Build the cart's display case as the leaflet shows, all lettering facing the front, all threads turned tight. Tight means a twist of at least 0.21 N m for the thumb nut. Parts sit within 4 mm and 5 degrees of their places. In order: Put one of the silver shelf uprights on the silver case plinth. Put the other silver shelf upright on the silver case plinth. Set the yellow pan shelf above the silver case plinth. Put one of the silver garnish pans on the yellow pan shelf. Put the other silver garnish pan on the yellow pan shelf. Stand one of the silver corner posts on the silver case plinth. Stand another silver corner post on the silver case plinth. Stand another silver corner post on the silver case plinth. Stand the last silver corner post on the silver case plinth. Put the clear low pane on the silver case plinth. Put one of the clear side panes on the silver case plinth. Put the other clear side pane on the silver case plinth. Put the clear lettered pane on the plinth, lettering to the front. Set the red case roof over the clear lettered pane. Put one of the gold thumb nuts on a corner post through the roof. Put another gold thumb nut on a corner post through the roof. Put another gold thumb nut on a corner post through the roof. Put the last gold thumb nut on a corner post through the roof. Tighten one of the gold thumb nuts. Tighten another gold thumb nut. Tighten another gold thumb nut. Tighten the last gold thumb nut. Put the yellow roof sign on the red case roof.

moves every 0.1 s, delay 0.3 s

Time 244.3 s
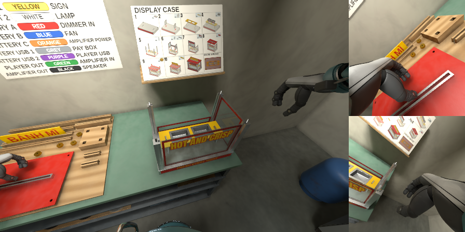C545 R590570328500600500499500600036t515521624i521572625m504572626e634546250 L329641297502600496526496404041t514481625i521425625m504425625e371571220 E500545

hold
L500500501
L500500501500500500500
hold
hold
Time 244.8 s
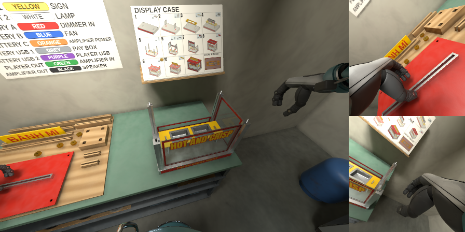C545 R590570328500600500499500600036t515521624i521572625m504572626e634546250 L322643290500600500525500403041t514481625i521425625m504425625e373574218 E500545

L499510500t501496500i500502500m500502500
L499520500t501495500i500505500m500505500
L500524500m500505500
L500520500t500495499i500502500m500501500
L500512500t501489498i499506499m500503499
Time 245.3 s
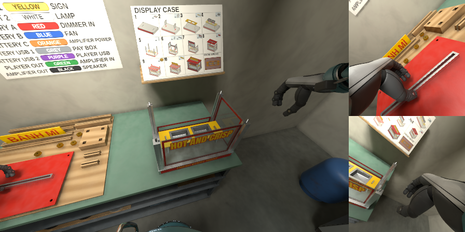C545 R590570328500600500499500600036t515521624i521572625m504572626e634546250 L321645290500600500525500403038t515479625i521426625m504426625e374575219 E500545

Lt500499500i500501500m500501500
L500501500t500502500
Lt499501500i500501500m500502500
Lt500496500i500504500m500505500
Lt500496500
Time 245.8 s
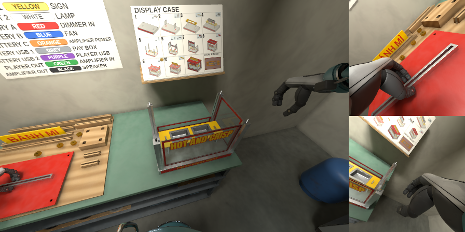C545 R590570328500600500499500600036t515521624i521572625m504572626e634546250 L321652290500600500525500403025t516471624i521432625m504431625e376580223 E500545

Lt500497500i500504500m500505500
Lt500497500i500504500m500505500
Lt500497500i500504500m500505500
Lt500497500i500504500m500505500
Lt500502500i500505500m500500499
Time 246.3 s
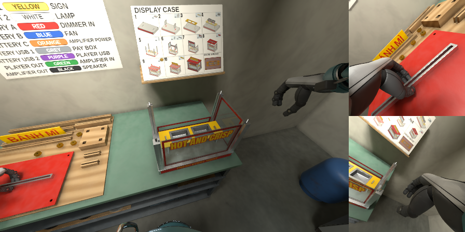C545 R590570328500600500499500600036t515521624i521572625m504572626e634546250 L321653290500600500525500403019t515470624i521436625m504436625e376580223 E500545

Lt500492498i500504499m500503499
Lt501483494i499509496m500505497
Lt502475491i499513494m500508497
Lt502477492
Lm500508497
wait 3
Le506509501
Le510516504
Le511517506
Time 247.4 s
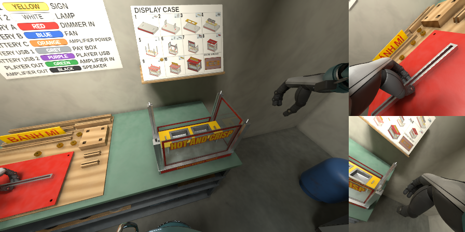C545 R590570328500600500499500600036t515521624i521572625m504572626e634546250 L321653290500600500525500403012t515467624i521440625m504439625e376580223 E500545

Le511516508
Le511514509
hold
hold
L500497500
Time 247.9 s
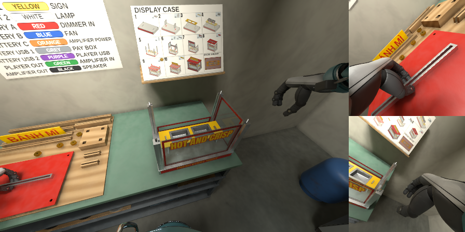C545 R590570328500600500499500600036t515521624i521572625m504572626e634546250 L321652290500600500525500403012t515467624i521440625m504439625e380587226 E500545

L501486501
L503472504
L510462512
L520459520499501500500
L528461527499502500500e499499498
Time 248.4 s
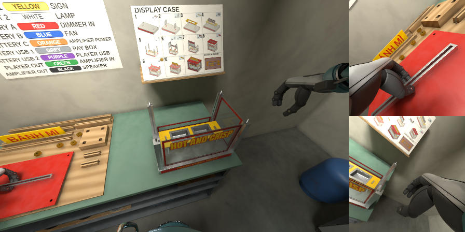C545 R590570328500600500499500600036t515521624i521572625m504572626e634546249 L322651290501600499525499403012t515467624i521440625m504439625e382589226 E500545

L533464530499502500500e500500502
L537467529500502500500e499499504
L539466528500502500500
L542467527
L543468526500502499500
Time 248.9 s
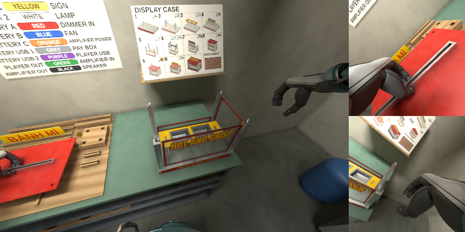C545 R590570328500600500499500600036t515521624i521572625m504572626e634546249 L333633301500600498523498403012t515467624i521440625m504439626e381587223 E500545

L544468523
L544468520500501500500
L546468518501501500500
L547469516501501500500
L548469514500501500500
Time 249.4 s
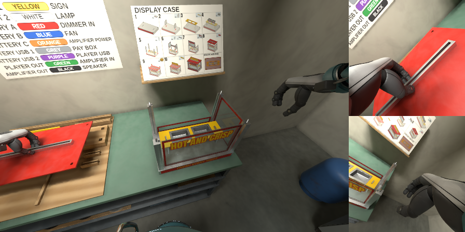C545 R590570328500600500499500600036t515521624i521572625m504572626e634546249 L355617315500600497521497402012t515467624i521440625m504439626e380586227 E500545

L548470512500501500500
L549470509
L550471507501502499500
L550472505
L551473503
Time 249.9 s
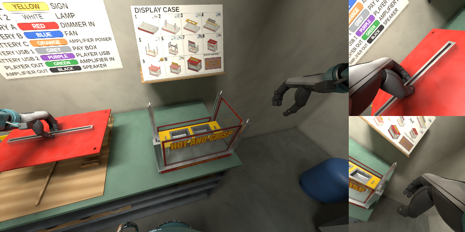C545 R590570328500600500499500600036t515521624i521572625m504572626e634546249 L380602324499600498519498402012t515467624i521440625m504439626e378583236 E500545

L552474502501501499500i499514495m501509496
L553475501e509492534
L554477501501501499500e506483535
L554480501501501499500e507479536
L555483503e512479539
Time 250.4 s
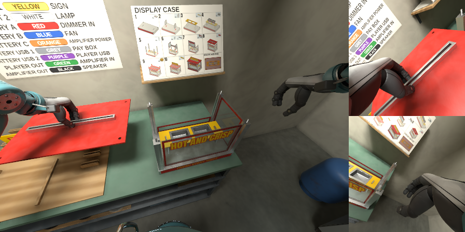C545 R590570328500600500499500600036t515521624i521572625m504572626e634546249 L407588327500600499517499401012t515467624i521440625m504439626e381581251 E500545

L556486505e520480542
L556489507e525479542
L556491509500499500500e529477541
L556492510e532474539
L556493510500499500500e536472536
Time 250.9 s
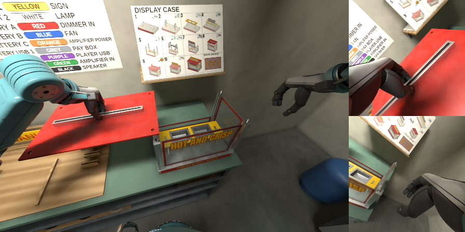C545 R590570328500600500499500600036t515521624i521572625m504572626e634546250 L436580328501600500516500401012t515467624i520439625m504439626e387571272 E500545

L556495511500498500500e537471532
L556496512e540468528
L555496512501498500500e540468523
L555496512500498499500e543466519
L555498513500498499500e547468515
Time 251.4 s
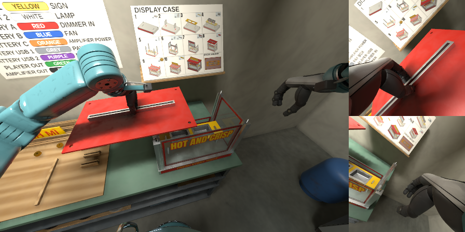C545 R590570328500600500499500600036t515521624i521572625m504572626e634546249 L466578334500600499518499402012t515467624i520439625m504440626e405557292 E500545

L555499513501498499500e551472511
L554500512501498499500t501479492i500514495e551479506
L552501511500498499500e551490502
L546503509e547497499
L540505507501499499500e542496497
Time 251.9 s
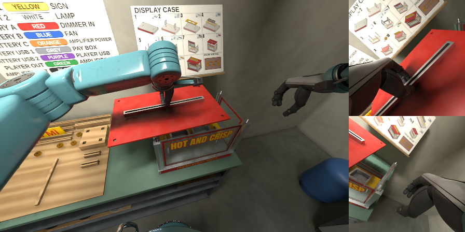C545 R590570328500600500499500600036t515521624i521572625m504572626e634546249 L495578341500600499522499403012t516467624i520439625m504440626e430541302 E500545

L531503506501499499500e532492495
L523503504e524494495
L515501502
L509501501500500500500
hold
